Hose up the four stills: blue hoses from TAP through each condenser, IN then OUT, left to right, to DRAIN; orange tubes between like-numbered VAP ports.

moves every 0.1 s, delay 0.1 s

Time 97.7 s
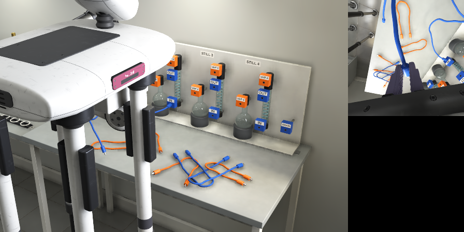C526 R449648675517598502489500599014e382619607

R541486508500481500500e517497533
R542490511500481499500e520497535
R544494514500480499500e522500538
R546497516501480498500e525502540
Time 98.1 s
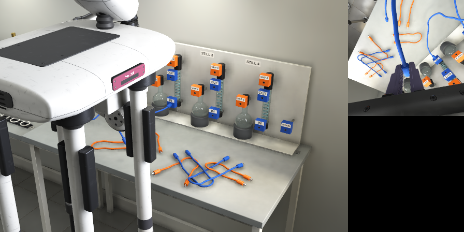C526 R467642678516598507461500592014e390617621

R547501518501481498500e528500537
R548502519501481498500e531493531
R548501520502481498500e534496532
R547502520502481498500e536498531
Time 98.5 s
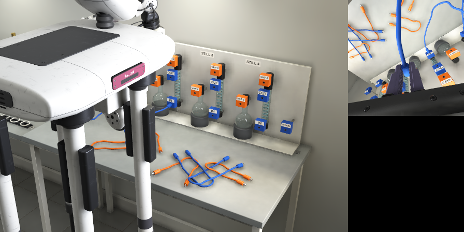C526 R488642686516598512436501577014e402616637

R545506521502481498500e537504531
R540511523503481498500e532505525
R523524526505485497500e516509515
R503536528506490496500e496516505
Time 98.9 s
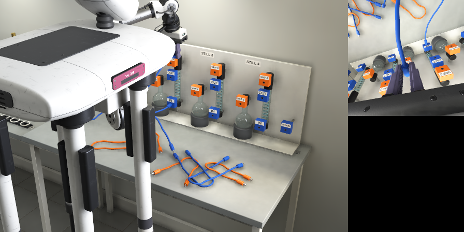C526 R506646696514597519418501557014e418617650

R485542526506495496500e480524499
R474543524505498496500e472528494
R472543522505500496500e472530492
R475542522505500497500e476529492
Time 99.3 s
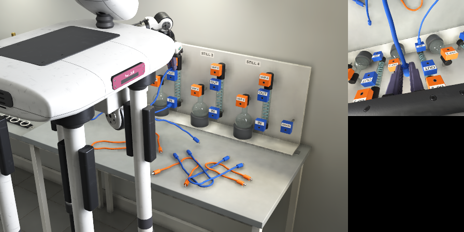C526 R499664707518594528414501551014e412626650

R484537525504500498500e488524498
R492531528
R499524526501500500500
R502517521
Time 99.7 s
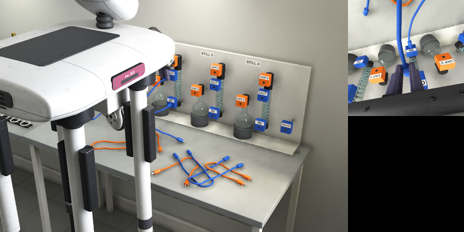C526 R493680719520592532414501551014e406637650

R502508512
hold
hold
hold
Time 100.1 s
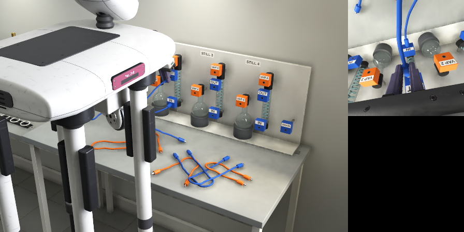C526 R493683723520592533414501551014e408640652

R500500500
hold
hold
R500500505
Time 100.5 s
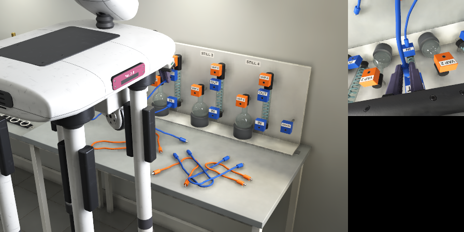C526 R493683723520592533414501551014e408640652

R500500510
R500501510
R501501508
R502500506
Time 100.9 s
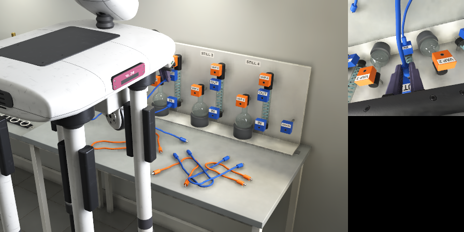C526 R493683727520592533414501551014e410641653

R502500505
R502500504
R503500504e505498503
R504500506e507496504
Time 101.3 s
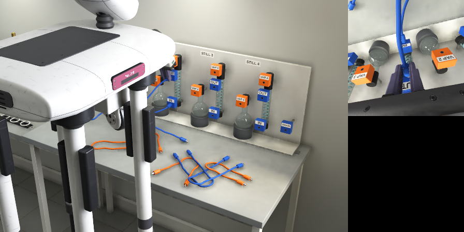C526 R494683728520592533414501551014e412641654

R504499507
R504499506
hold
hold
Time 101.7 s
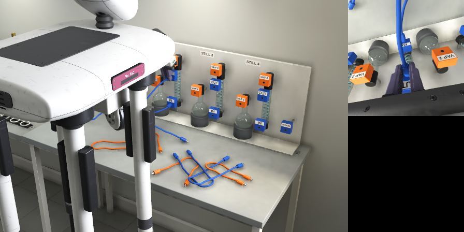C526 R495683730520593532414501551014e413640656

R503499506
R505499508
R506500511504500502500
R508499514505500504500
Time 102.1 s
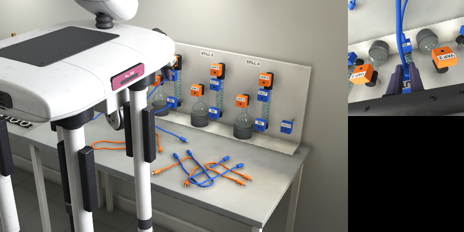C526 R495683730519593531414500551014e414640656

R508499514502500496500
R508499513498500488500
R506499510500500492500
R506499511505500501500
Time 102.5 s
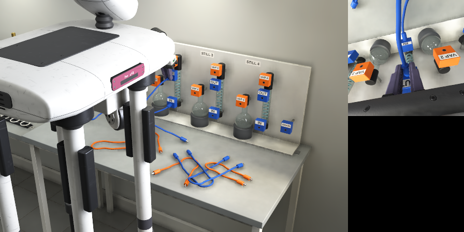C526 R496683731523593528414506551014e415642657

hold
hold
hold
hold
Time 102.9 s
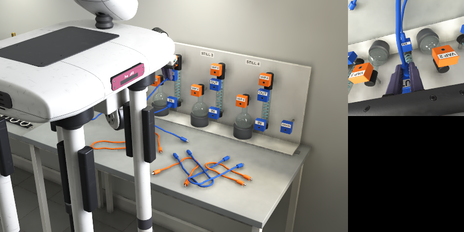C526 R496683731519594529414501551014e416641657

R505499509
R503499505e496497497
R500499500
R500499499
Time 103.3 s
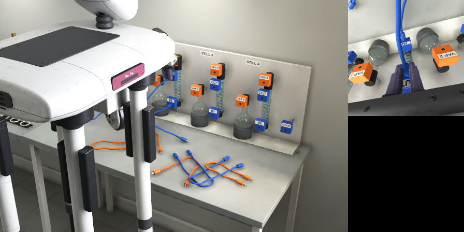C526 R496683731520593531414501551014e415640657

hold
R500498499501500500500
hold
R500498499500500500518
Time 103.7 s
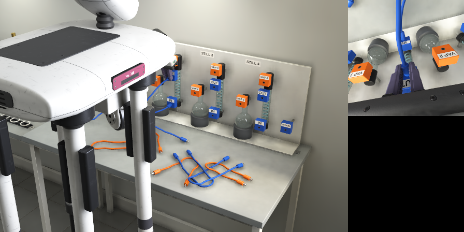C526 R496684731520592533414501551014e414640656

hold
hold
hold
hold
R499500499
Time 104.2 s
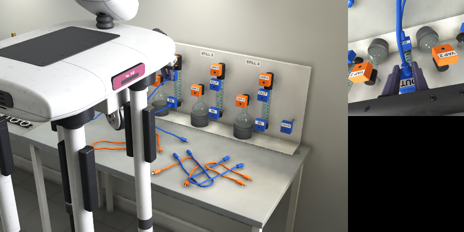C526 R496683731520592533414501551031e414640656

R499499499
R496491495
R494481487500501500500
R497482475499507501500
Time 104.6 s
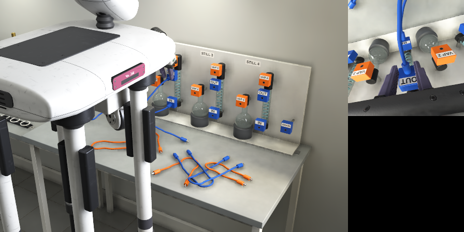C526 R495680729520592533414501551032e413639655

R503490465497513502500e489494491
R509501463496516503500e493498495
R512510465496517503500e497504499
R513517468496518503500e499508501
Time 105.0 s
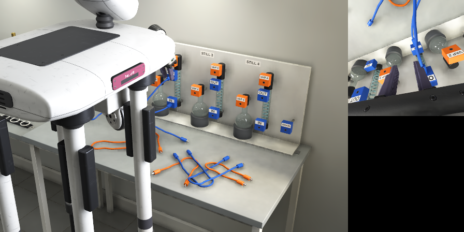C526 R497678715523594525425500567032e409637652

R512521470496519504500
R513524473496519504500
R513527475497519504500
R513530478498518504500
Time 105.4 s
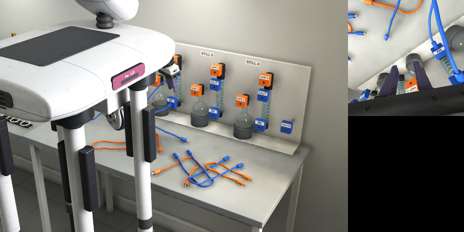C526 R503687702523596514447501585032e409641653

R513533481498518505500e509513508
R513535483498518505500e512511509
R512535485498518505500e513512509
R510536486498519505500e514513509
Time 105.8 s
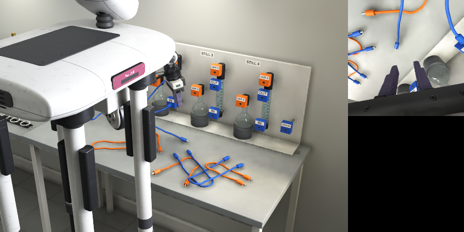C526 R508702694518598505472500596032e413647656

R508537488499519505500
R506538491500518505500
R505538494500517505500
R502533497500515504500
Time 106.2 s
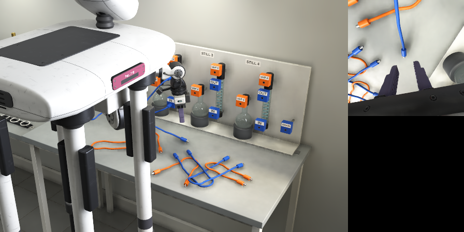C526 R512718689511599500500500600032e419654660

R501527498500513503500e509508504
R500515500
hold
R499500500500500500500
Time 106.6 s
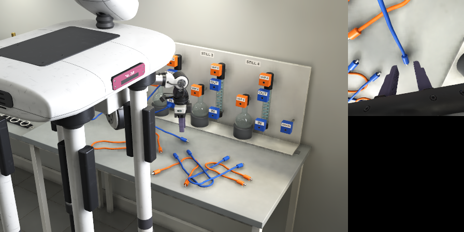C526 R512728689508600498514501599032e423658662

hold
R500502500
R501509499500501499500
R502518498
R501523499500501499500
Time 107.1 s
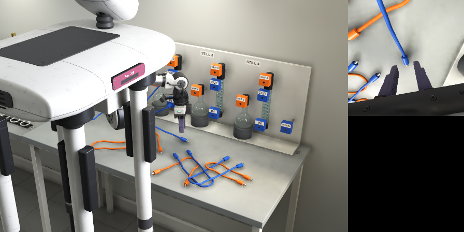C526 R512729689508600498515501599032e423659662

R501524499500501499500
R501519499
R500513500
R500507500
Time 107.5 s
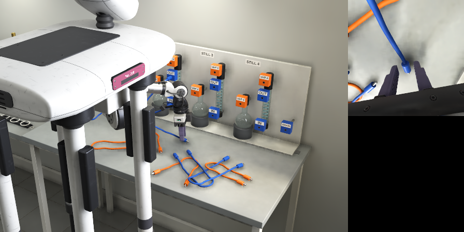C526 R513739688509600498516501599032e423665661

hold
hold
R500499500500500500468
hold
hold
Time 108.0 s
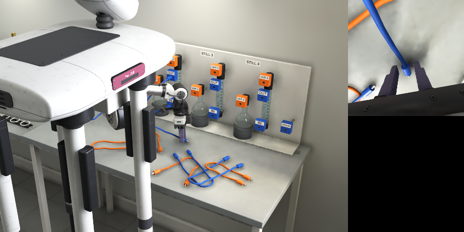C526 R513741688509600498516501599032e423666661

hold
hold
hold
hold
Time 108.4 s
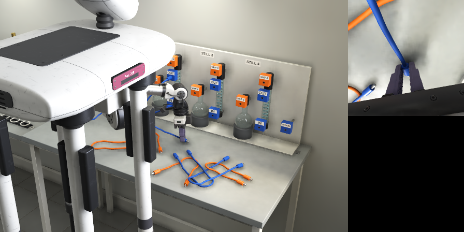C526 R513741688509600498516501599014e423666661

hold
hold
R501489500500498499500e500491501
R503478500500495498500
R507475499500490497500
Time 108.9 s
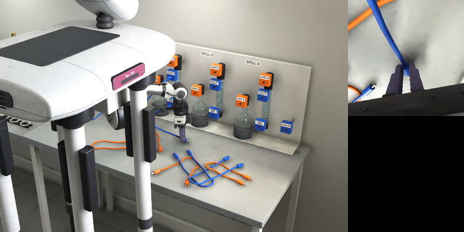C526 R513739688510600498515500599014e423664661

R511479498500484495500
R513484498500482494500
R513488498500482494500
R513491498500482494500e500499500
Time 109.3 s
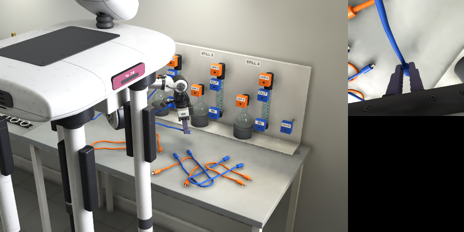C526 R517729688516599501495500600014e422663661

R513492498501481494500
R513493498502481494500
R513493498502482494500
R513492498502482495500
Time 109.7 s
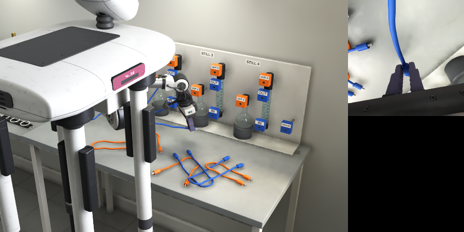C526 R523726687524597508467500594014e421663661

R513492498503481495500
R513493499503481495500
R514493500503482495500
R515492501504482495500e512499505
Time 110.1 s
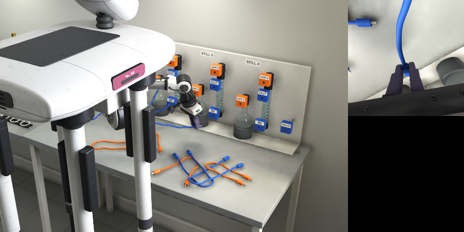C526 R528722686527594519442501582014e423665661

R515493503504481496500
R518494507504481496500
R521495512505482496500
R520497517504487498500
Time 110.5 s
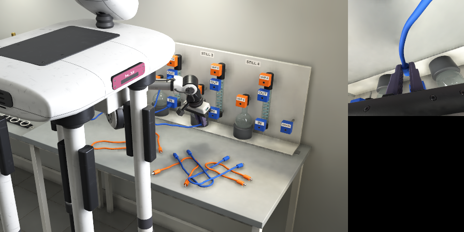C526 R535719688526591531422501563014e430665664

R516499519502492499500e520500506
R509500512e511499503
R503500504e502499501
hold
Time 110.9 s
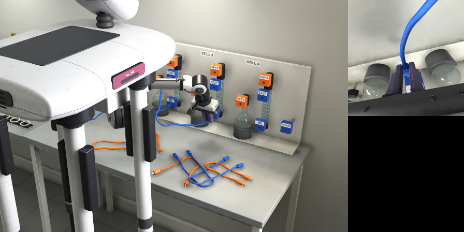C526 R542719695523589538414501551014e438666667

hold
hold
hold
R500500505
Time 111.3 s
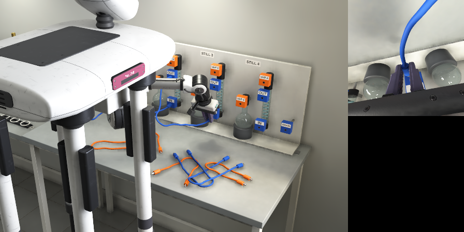C526 R542719695524589538414501552014e438665667

R500500510500499500500
R501500511
R501500508
R502500506
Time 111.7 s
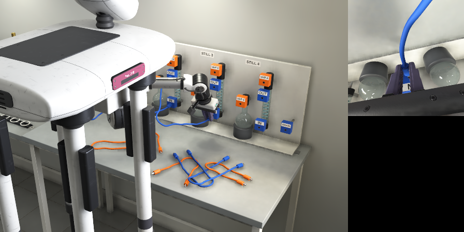C526 R542719698524589538414501551014e439666667

R502500504
R502500504
R503500505
R504500506
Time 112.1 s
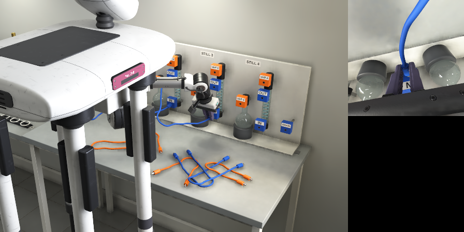C526 R543719700523589538414501551014e440666667

R504500507
hold
hold
R504500506
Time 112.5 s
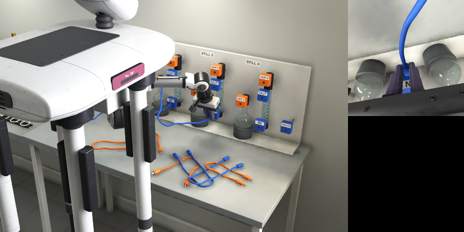C526 R544719701523590538414501551014e441666667

R505500508
R506501511503500502500e510493503
R508501513505500504500
R507501511501500497500
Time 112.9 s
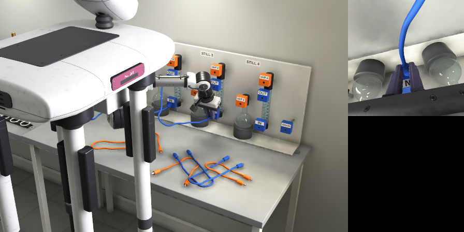C526 R544719702520590538414497551014e443664668

R507501511497500489500
R506500511499501492500
R506500511503500500500
R506500511505500502500
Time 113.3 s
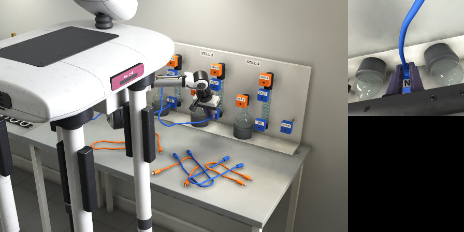C526 R544719702525590535414504551014e441666667

hold
hold
R503500505
R500500500
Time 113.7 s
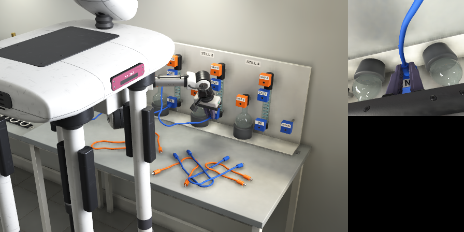C526 R545719703522591536414501551014e443665668

R499500499
hold
hold
R499500499500500500518
hold
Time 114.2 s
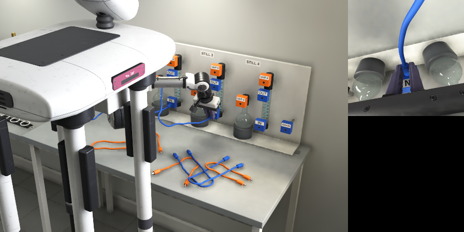C526 R544719703524589538414501551014e441666668

hold
hold
hold
hold
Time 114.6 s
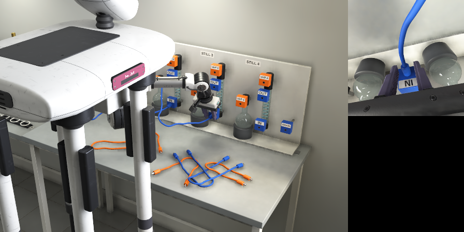C526 R544719702524589538414501551032e441666667

R498495496
R495485490e495489500
R490480483500503500500
R484480474500507500500
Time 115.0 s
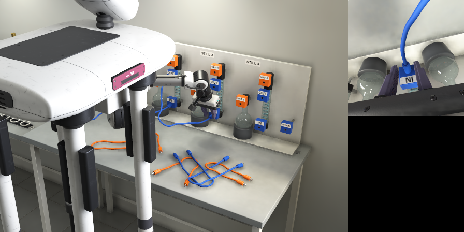C526 R543715699524589538414501552032e440664667

R483486468500512500500
R487494464500516501500e475497492
R494500463499518501500e483498494
R501502462499518500500e490500496
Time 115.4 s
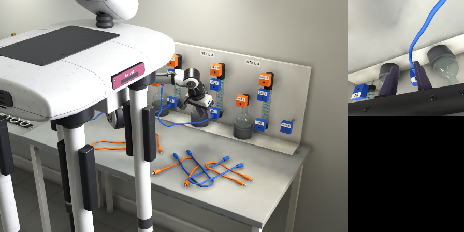C526 R537710685531589534426500567032e430661664

R507503462500518500500
R513502461500519500500
R516503461499519500500
R516502461499519500500
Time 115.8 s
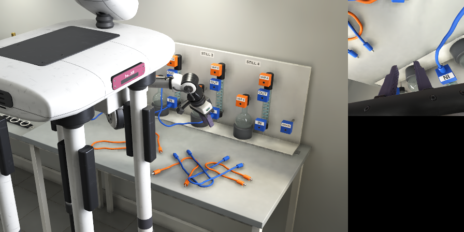C526 R541711668539589524448500585032e428662664

R516502461500518500500e515500505
R516502461500518500500e516497506
R516503461500519500500
R516503462500519500500
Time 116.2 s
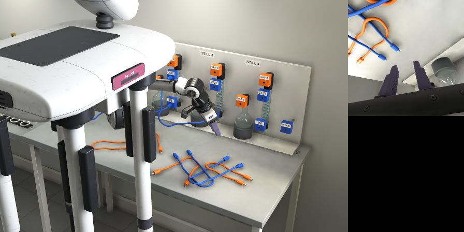C526 R548712651544589512473500596032e434662666

R516502461499518500500
R516502461499518500500
R516502462500519500500e526499505
R516503462500519500500
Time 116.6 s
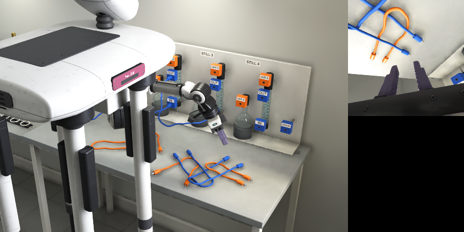C526 R555713634545589499501500600032e444664668

R516503462500518500500
R516503462500518500500
R515505465500519500500
R513510469499519500500
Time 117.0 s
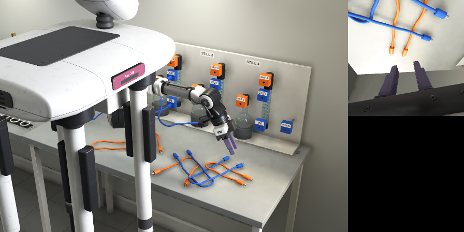C526 R562714618543589487528500596032e457664670

R510517476499518500500e519508499
R507524483500518500500e513509499
R504527489500517500500e509511498
R501527494500514500500e504513498
